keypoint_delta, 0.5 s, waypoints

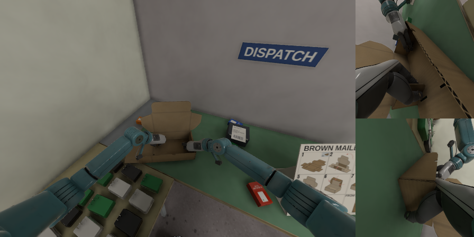R 79 581 431, -4 72 69, -100 -1 -6, 37, tips 15 22 125, 20 76 126, 4 72 125. L -112 576 434, -15 91 39, -95 -2 -32, 2, tips 12 -27 124, 19 -44 123, 4 -44 124. Base. Camera 602, 0 65 76, 100 0 0

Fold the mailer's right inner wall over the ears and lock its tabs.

R503513497496496504505497504t500500500i501498500m500500500 L488480486492492526562504497t503513501i501471501m500481501 B499500500
